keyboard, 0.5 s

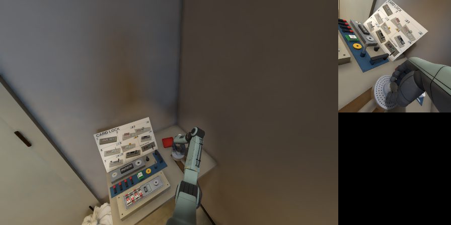R 75 741 593, 0 100 0, -82 1 58, 29, tips 19 31 149, 31 79 150, 8 79 150, -13 50 68. Base. Camera 1711, 0 54 84, 100 0 0

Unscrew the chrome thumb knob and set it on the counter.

> a1 f1 e42 z9 thumb 0 -2 0 index 0 2 0 middle 0 3 -1 ring 0 -2 11
